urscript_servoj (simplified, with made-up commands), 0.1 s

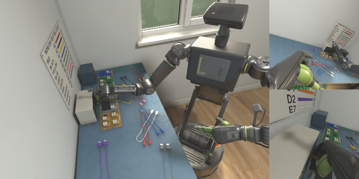R joints 36 24 29 66 -39 -87 99, 456 -671 65, 32 -29 -90, -67 -74 0, 2, tips 18 34 107, 18 59 110, 7 45 63, -10 43 56, -22 42 51. L joints 67 53 -60 100 126 -55 18, 448 82 288, -49 -71 -50, -82 57 0, 72, tips 15 12 123, 15 -106 124, 6 -43 75, -10 -40 66, -22 -39 60. Torso joints 426. Base. Camera 976 111 898, -60 -47 -65, -56 83 -9
right: servoj([0.6332, 0.4169, 0.5066, 1.1466, -0.6836, -1.5194, 1.7220])
right: rq_move(249)
right: set_thumb([0.018, 0.034, 0.107])
right: set_index([0.018, 0.059, 0.110])
right: set_middle([0.007, 0.045, 0.063])
right: set_ring([-0.010, 0.043, 0.056])
right: set_little([-0.022, 0.042, 0.051])
left: servoj([1.1632, 0.9285, -1.0459, 1.7425, 2.2075, -0.9528, 0.3108])
left: rq_move(64)
left: set_thumb([0.015, 0.012, 0.123])
left: set_index([0.015, -0.106, 0.124])
left: set_middle([0.006, -0.043, 0.075])
left: set_ring([-0.010, -0.040, 0.066])
left: set_little([-0.022, -0.039, 0.060])
set_torso([0.426])
set_base([0.000, 0.000, 0.0000])

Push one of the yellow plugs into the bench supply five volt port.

right: servoj([0.6319, 0.4159, 0.5062, 1.1528, -0.6843, -1.5234, 1.7199])
right: rq_move(226)
right: set_thumb([0.018, 0.027, 0.106])
right: set_index([0.017, 0.066, 0.108])
right: set_middle([0.007, 0.044, 0.066])
right: set_ring([-0.010, 0.042, 0.058])
right: set_little([-0.022, 0.041, 0.052])
left: servoj([1.1645, 0.9257, -1.0473, 1.7404, 2.2059, -0.9526, 0.3119])
left: set_ring([-0.010, -0.040, 0.067])
left: set_little([-0.021, -0.040, 0.060])
set_base([0.000, 0.000, 0.0001])
